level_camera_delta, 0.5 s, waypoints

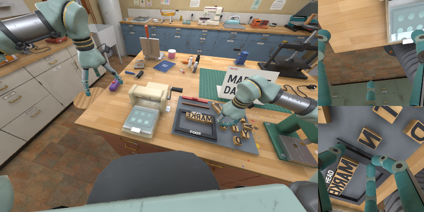R 341 486 308, -1 100 1, -26 0 -96, 35, tips 0 -57 146, 9 5 147, -9 5 147. L -261 296 406, 0 100 0, 100 0 9, 142, tips 0 82 147, 71 -41 147, -71 -41 147. Base. Camera 560, 0 75 66, 100 0 0

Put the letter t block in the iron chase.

R582512474500501499501t500500500i500500500m500500500 L500500500500500500500 B500500500
